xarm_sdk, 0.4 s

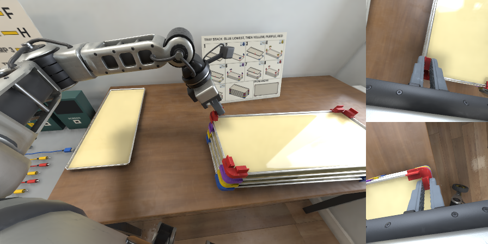R 418 -442 1027, 8 -21 -97, -94 -35 0, 12. L 443 7 1028, 21 -54 -82, -93 -36 0, 12. Base. Camera 117 24 1282, 67 21 -71, 29 -96 0
right.set_servo_cartesian([418.2, -442.1, 1026.8, -180.0, -12.9, -69.3])
right.set_gripper_position(93)
left.set_servo_cartesian([442.9, 7.2, 1027.8, 179.9, -35.1, -68.9])
left.set_gripper_position(92)
base.move(0.0, 0.0, 0.0)

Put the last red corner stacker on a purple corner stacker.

right.set_servo_cartesian([420.6, -437.7, 1017.8, -179.9, -12.9, -69.3])
right.set_gripper_position(0)
left.set_servo_cartesian([440.7, 2.8, 1019.1, 180.0, -35.1, -68.9])
left.set_gripper_position(0)
base.move(-0.1, 0.0, 0.0)
